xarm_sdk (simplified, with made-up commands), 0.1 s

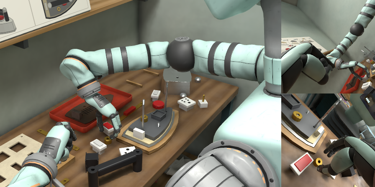R 525 -71 39, 0 1 -100, -100 6 0, 32, tips 13 17 105, 20 62 105, 5 62 105. L 450 132 166, 33 -78 -53, -20 48 -85, 0, tips 18 -37 67, 15 -39 104, 5 -37 62. Base. Camera -43 596 650, 49 -72 -49, -82 -58 3
right.set_servo_cartesian([524.6, -71.5, 39.2, 179.8, 0.3, -93.7])
right.set_gripper_position(339)
right.move_thumb(12.7, 17.3, 104.6)
right.move_index(20.0, 62.1, 105.4)
right.move_middle(5.4, 62.0, 105.3)
left.set_servo_cartesian([450.4, 131.7, 166.3, -121.7, 0.1, -157.0])
left.set_gripper_position(0)
left.move_thumb(17.9, -36.8, 67.5)
left.move_index(14.9, -38.5, 104.1)
left.move_middle(5.2, -36.7, 62.5)
base.move(0.0, 0.0, 0.0)

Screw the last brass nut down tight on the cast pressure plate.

right.set_servo_cartesian([525.1, -72.0, 35.1, 179.9, 0.4, -93.7])
right.set_gripper_position(342)
right.move_thumb(12.8, 17.2, 104.6)
left.set_servo_cartesian([450.8, 131.6, 166.0, -121.8, 0.1, -157.0])
left.move_thumb(17.8, -37.0, 67.4)
left.move_index(14.9, -39.3, 104.6)
left.move_middle(5.4, -36.2, 62.3)
